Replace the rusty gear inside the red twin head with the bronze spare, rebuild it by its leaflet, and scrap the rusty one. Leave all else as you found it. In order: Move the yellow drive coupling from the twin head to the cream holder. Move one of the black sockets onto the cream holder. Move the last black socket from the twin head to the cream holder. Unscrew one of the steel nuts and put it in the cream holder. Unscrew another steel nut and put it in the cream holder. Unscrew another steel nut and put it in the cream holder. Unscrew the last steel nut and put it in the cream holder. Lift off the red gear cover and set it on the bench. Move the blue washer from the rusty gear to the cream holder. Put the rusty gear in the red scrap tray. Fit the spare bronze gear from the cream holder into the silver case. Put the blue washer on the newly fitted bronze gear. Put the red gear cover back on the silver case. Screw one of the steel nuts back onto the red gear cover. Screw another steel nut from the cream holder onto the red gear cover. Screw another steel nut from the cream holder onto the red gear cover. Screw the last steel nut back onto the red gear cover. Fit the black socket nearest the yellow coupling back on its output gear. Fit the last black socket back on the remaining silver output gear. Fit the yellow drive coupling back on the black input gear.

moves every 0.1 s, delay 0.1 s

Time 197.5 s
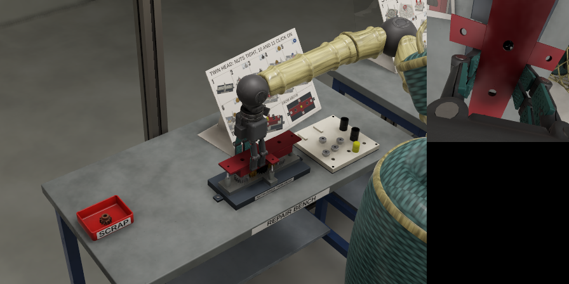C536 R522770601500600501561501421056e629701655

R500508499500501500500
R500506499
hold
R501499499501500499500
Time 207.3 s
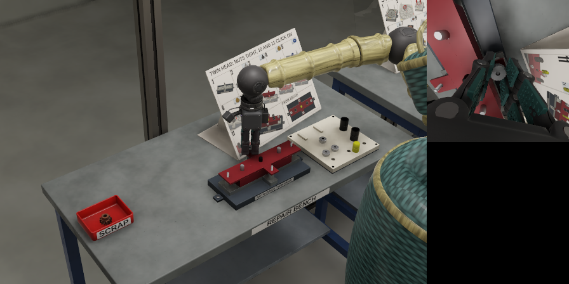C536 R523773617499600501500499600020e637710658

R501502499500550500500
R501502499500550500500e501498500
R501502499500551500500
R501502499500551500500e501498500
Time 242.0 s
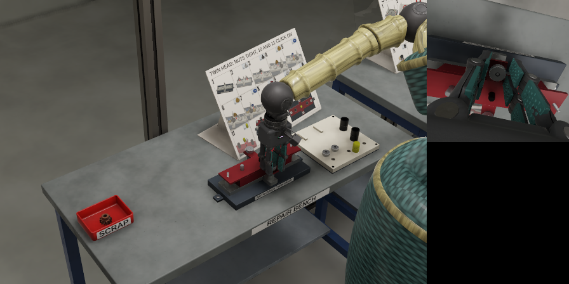C536 R538773596500600501420500440030e641688653

R500500499500450499500e500509503
R500500500500450499500
R500500500500450500500e503509503
R500500500500450500500e502510503
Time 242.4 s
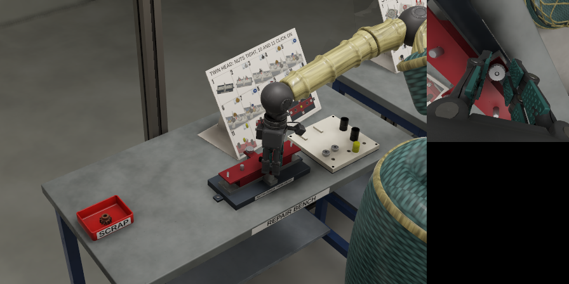C536 R538773596500600501484501401030e642692654

R501500500500450499500
R500500500500450499500e500507502
R499500499500450500500
R500500500500450500500e501509502
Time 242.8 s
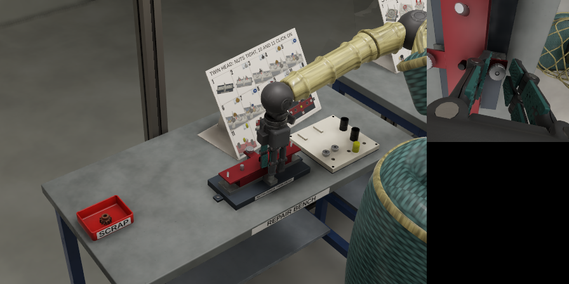C536 R538773596500600501556501417030e642695655

R500499500500450500500
R500500499500450499500e499508502
R500500499500450499500
R500501499499450500500e500508501
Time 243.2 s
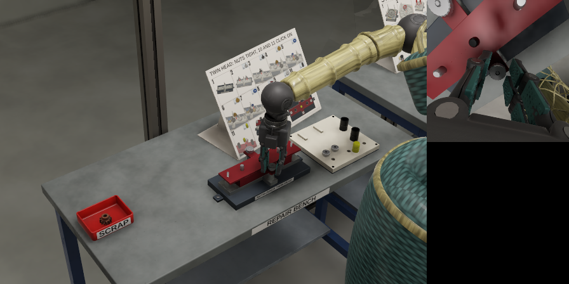C536 R538773596500600501598500479030e642698656

R500500500499450500500e500509501
R500500500500450500500
R500500500500450500500e500506501
R500500499500450499500e500508502
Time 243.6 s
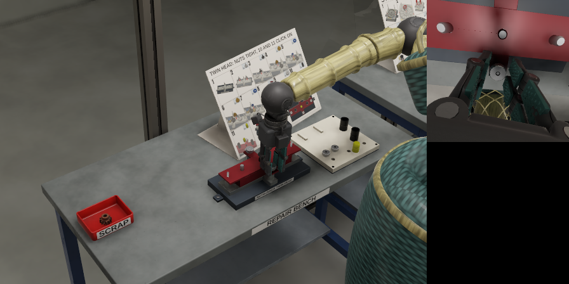C536 R538773596499600501585500553030e642701656

R500500500500450500500
R499500500500450500500e500506501
R500499499500462500500
R500500499500482500500
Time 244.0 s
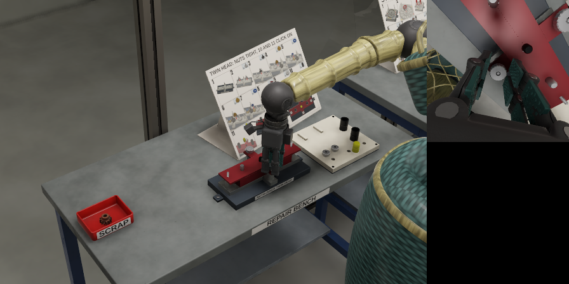C536 R538773596500600501528499596030e642704657

hold
hold
R500500500500500500469
hold
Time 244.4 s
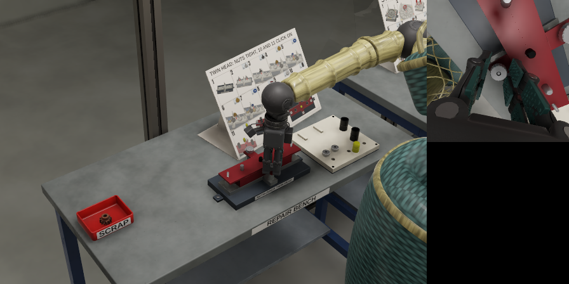C536 R538773596499600501519499598030e643704657

hold
hold
R500500499500504499500
R500500499500521500500e498498499
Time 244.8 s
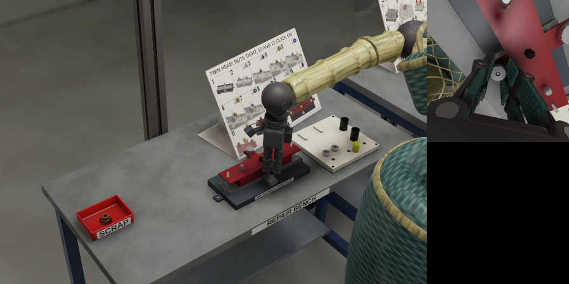C536 R538773597499600501519499598020e643704657

R500500499500540500500e500499500
R500500499500549500500
R500500499500551500500e500494499
R500499499501550500500e501495500
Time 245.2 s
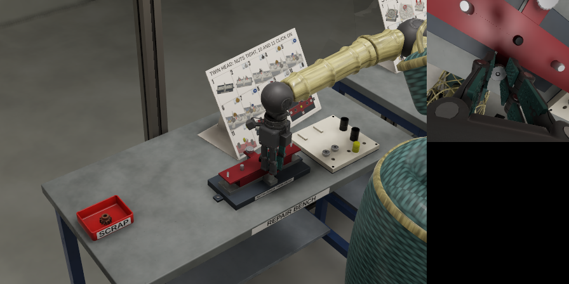C536 R538773597500600501571500570020e642703657

R500499499501550500500
R500499499501550500500e499493499
R500499499501550500500
R500499499501550501500e501494499
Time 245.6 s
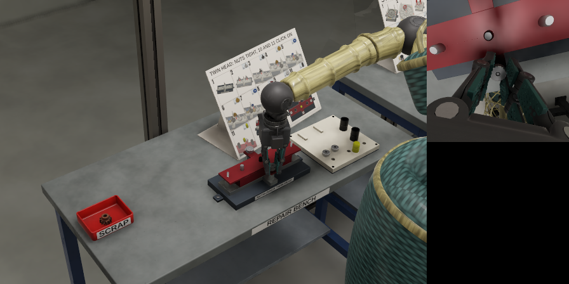C536 R538773597500600501600500502020e642700656

R500499499501550501500
R500499499500550500500e499493498
R500499499500550500500e500494499
R500499499501550501500e499494498
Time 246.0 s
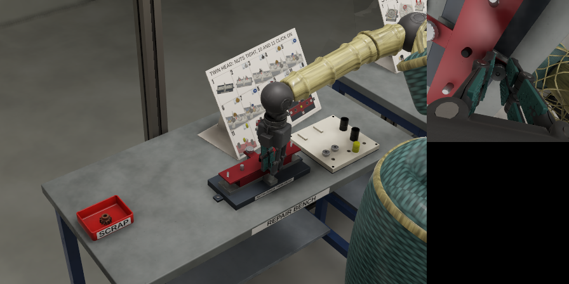C536 R538773597500600501574500433019e642697656

R500499499501550501500
R500499499501550501500e500492498
R500499499501550500500
R500499498500550500500e499493498
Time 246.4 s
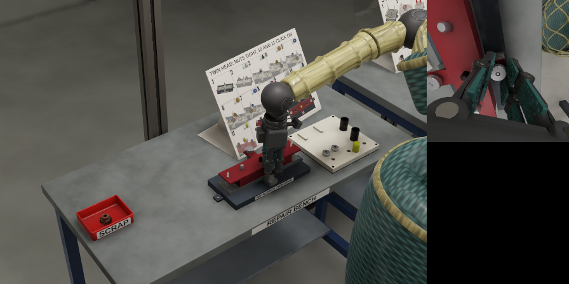C536 R538773597500600501507501400019e642694655

R500499498501550500500e500494499
R500499498501550500500
R500499498501550500500e499491498
R500499498501550500500
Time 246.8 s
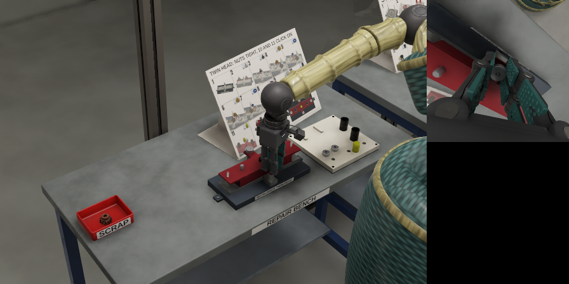C536 R538773597500600501436500423019e642691654

R500499498500550500500e499491497
R500499498500550501500e499492497
R500499498501550501500e499491497
R500499498500550500500
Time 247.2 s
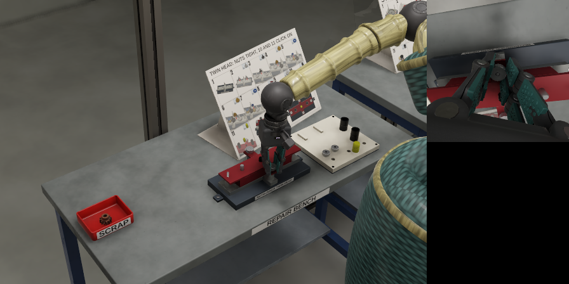C536 R538774597500600501401500489019e641687653

R500498498500550500500e499490496
R500498498500537500500
R500498498500516500500
hold
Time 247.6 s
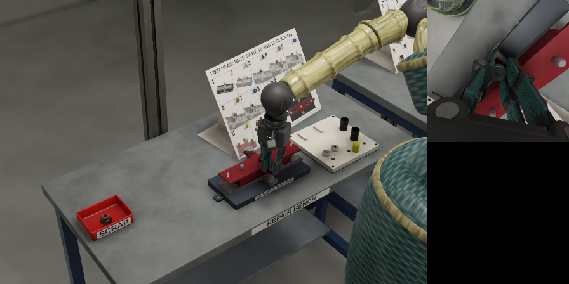C536 R538774597500600501412500548019e641683651

hold
R500498498500500500511
hold
hold
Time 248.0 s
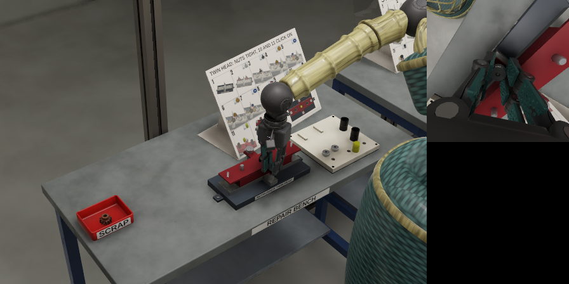C536 R538773596500600501413500549026e641682651

hold
R500501501500495500500
R500500501500477500500e502507503
R500500500500459500500e502511504
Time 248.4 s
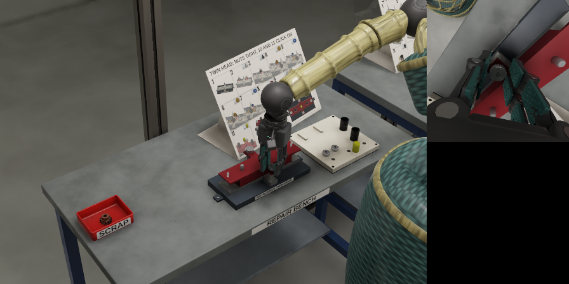C536 R539773596500600501409500542031e641682651

R500500499500451500500e501511504
R500500499500450500500
R500500500500450500500e501509503
R499500499500450499500e500512504
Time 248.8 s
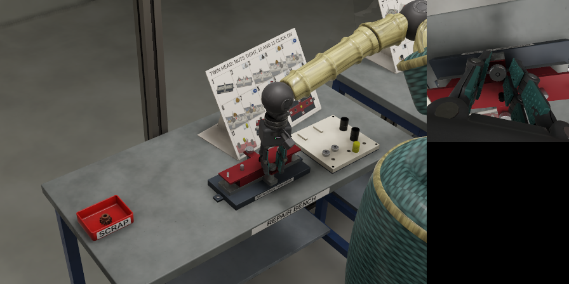C536 R539773596499600501404500470031e641686653

R499500500500450499500
R500500500500450500500e501508502
R500499499500450500500e501510503
R500500499500450499500
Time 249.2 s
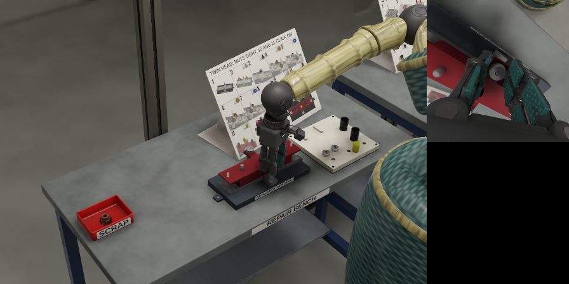C536 R538773596499600501451501413031e642691654

R500500500500450499500e500508502
R500500500500450500500
R500500500500450500500e500509502
R500500500500450500500
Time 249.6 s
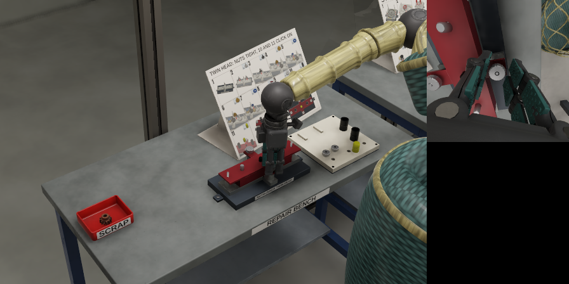C536 R538773596499600501525501403031e642694655

R500501499500450499500e500508502
R500500499500450499500
R500499500500450500500e501509502
R500499500500450500500
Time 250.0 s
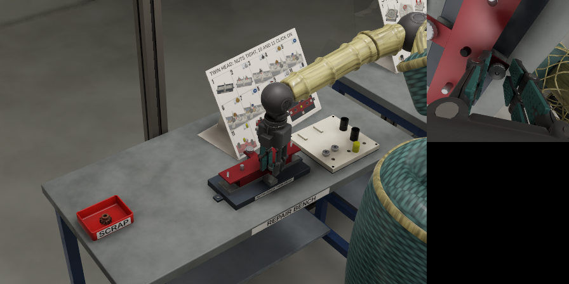C536 R538773596500600501585501447031e642697655

R500501500500450499500e500508502
R499500499500450499500
R499500499499450500500e500506501
R500500500499450500500e502508502
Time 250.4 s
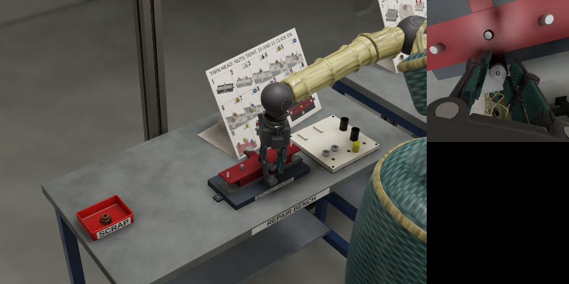C536 R538773596500600501598500521031e642700656

R501500500500450500500e500508501
R500500500500450500500e500507501
R499500499500450500500
R500500499500451499500e499505501
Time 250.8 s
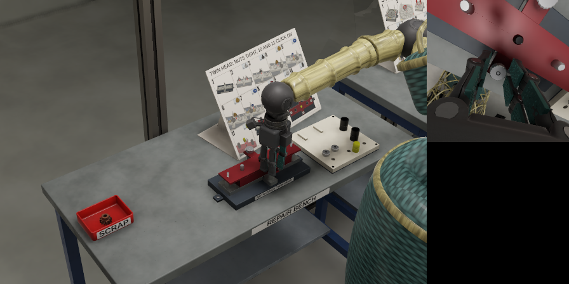C536 R538773596499600501557500582031e643703657

R500500500500465499500
R500500500500485500500
hold
hold
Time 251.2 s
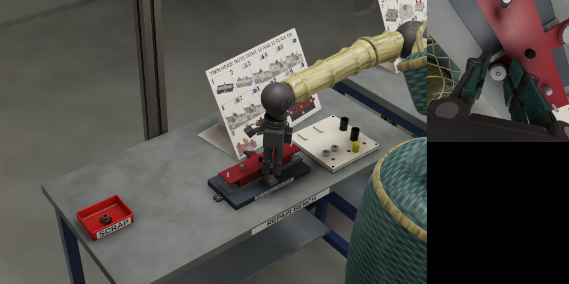C536 R538773596500600501518499598031e642704657

R500500500500501500469
hold
hold
hold
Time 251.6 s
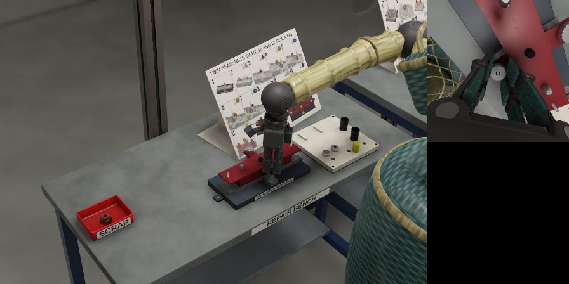C536 R539773597500600501519499598021e643704657

hold
R500499499500515500500e500499500
R500499499500535500500e499496499
R500499499500547500500e499495499
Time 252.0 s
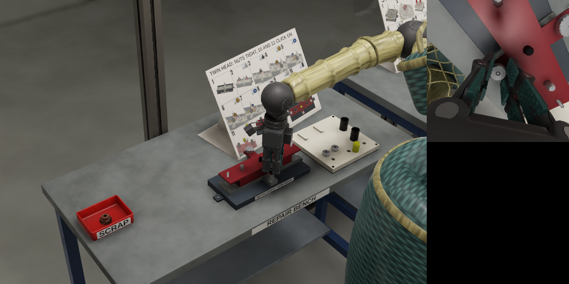C536 R538773597500600501535499594020e642704657

R500499499500550500500e500495499
R500499499501550501500e501493499
R500499499501550501500e501493499
R500499499500550500500e500494499
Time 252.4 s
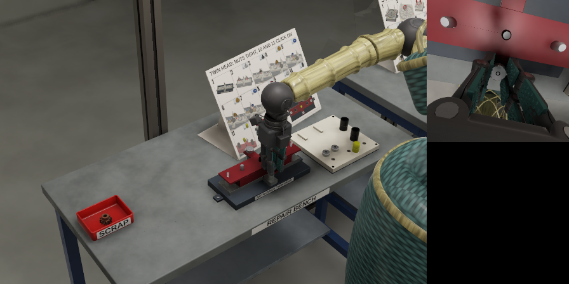C536 R538773596500600501590500544020e642702657

R500499499500550500500e500494499
R500499499500550500500e500494499
R500499499500550501500
R500499499501550501500e500492498
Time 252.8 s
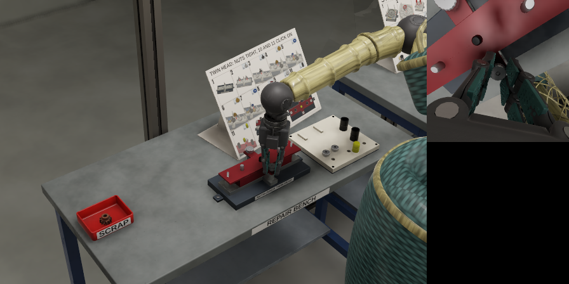C536 R538773596500600501595500470020e642699656

R500499499501550500500e500494499
R500499499500550500500e500495499
R500499499500550501500
R500499499501550501500e500492498
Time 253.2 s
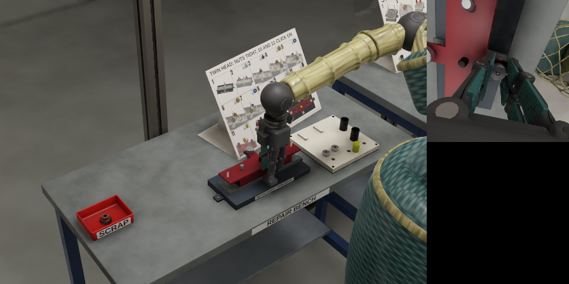C536 R538773597500600501549501413020e642696655

R501499499501551500500
R501498499500551500500e500493498
R501498499500550500500
R501498499501550500500e499492498
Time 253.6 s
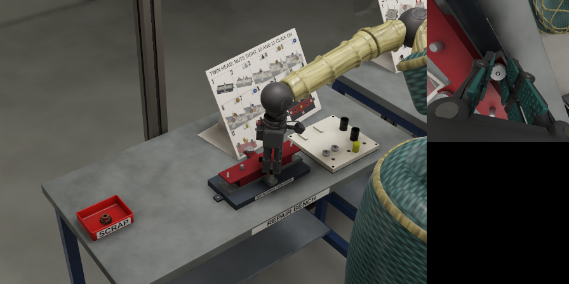C536 R538774597500600501475500403020e642693655

R500498498501550500500
R501498498500550500500e500491497
R501498498500550500500e500492497
R500498498501550500500e499492498
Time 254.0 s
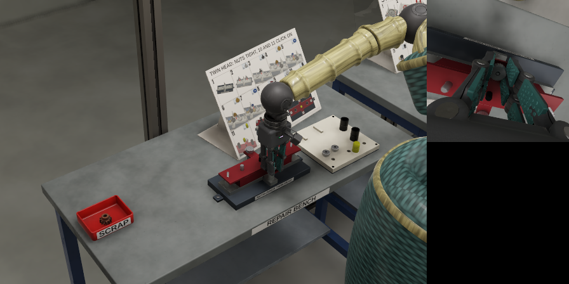C536 R538774597500600501415500448020e642689653

R500498498501550500500
R500498498500550500500e498489496
R500498498500550500500e500491497
R500498498500542501500
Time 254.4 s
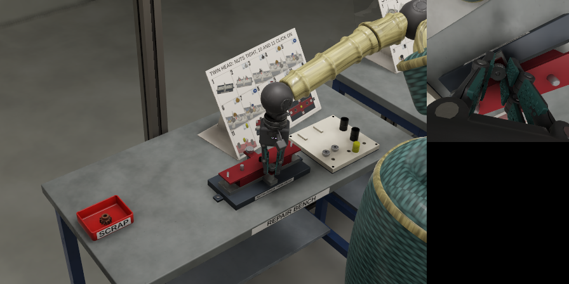C536 R538774597500600501402500521020e641685652

R500498498500523501500
hold
hold
R500498498500500500510
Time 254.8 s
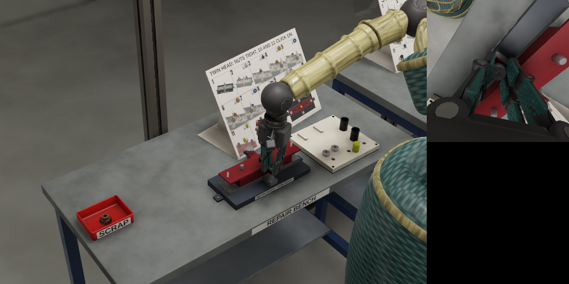C536 R539774597500600501413499549020e641683651

hold
hold
hold
R500500500500498500500
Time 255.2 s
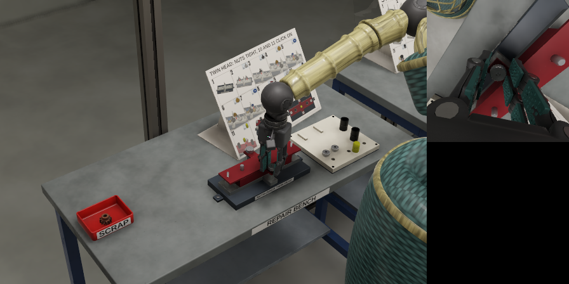C536 R539773596500600501413499549030e641682651

R500500500500483500500e502507503
R500500500500463500500
R500500500500452500500e502511504
R500500500500450500500
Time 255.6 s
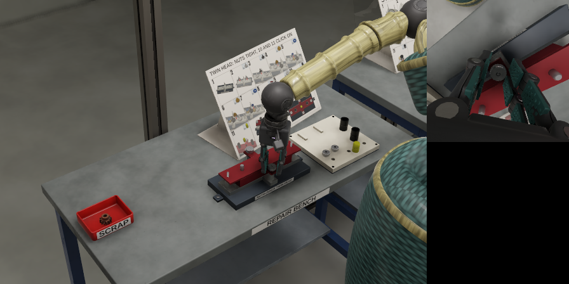C536 R539773597500600501401499514030e641684652

R500500499500450499500e499510503
R499500499500450499500
R499500500500450500500e501510503
R499500500500450500500e500511503
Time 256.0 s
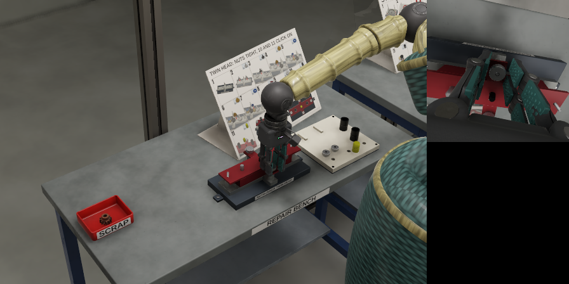C536 R538773596500600501419500442030e641688653

R500500499500450499500e499510503
R500500499500450499500
R500500499500450500500e501508502
R500500500500450500500
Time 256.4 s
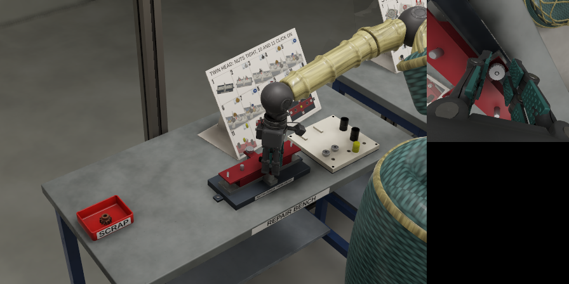C536 R538773596500600501482501402030e642692654

R500500501500450499500e501509503
R500499500500450499500
R500500499500450500500e501508502
R500500499500450500500
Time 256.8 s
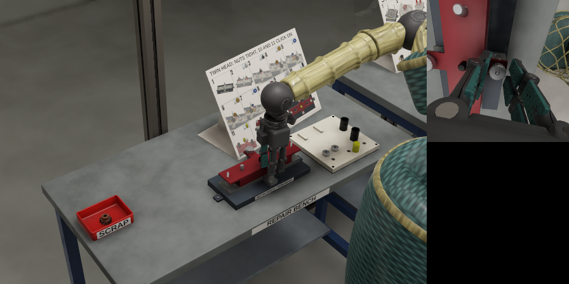C536 R538773596500600501555501416030e642695655

R500500500500450500500e502508502
R500500500500450499500
R500500499500450499500e500508502
R499499499499450500500
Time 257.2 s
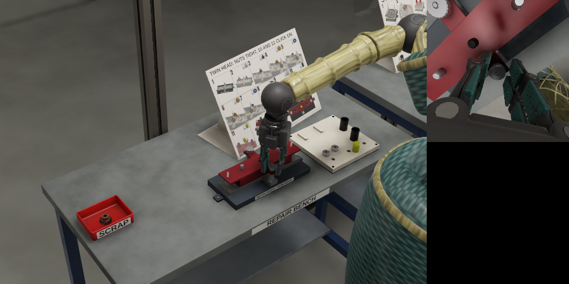C536 R539773596500600501597500477030e642698656

R500500500499450500500e502509502
R500500500500450499500
R500501499500450499500e498506501
R499500499500450500500e499508501
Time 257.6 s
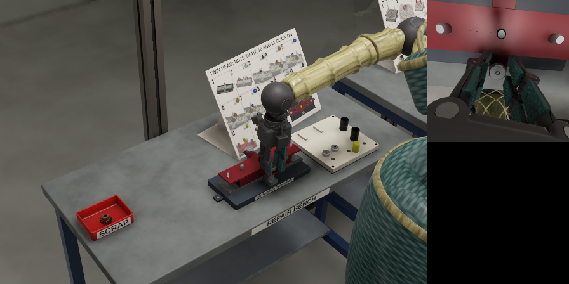C536 R538773596500600501586499551030e642701657

R500500500500463500500
R501500500500484500500
hold
R499500500500500500500
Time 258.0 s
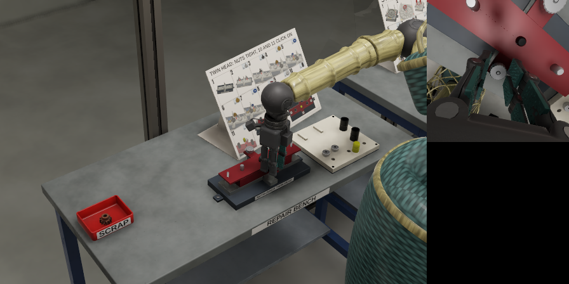C536 R539773596500600501557499582030e642703657

hold
hold
hold
R500499499500500500469
hold
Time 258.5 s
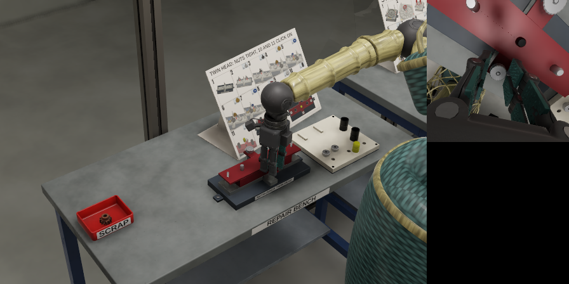C536 R538773596500600501557499582030e642703657

hold
R500500499
R500500499500505500500
R500500499500523500500e500499500
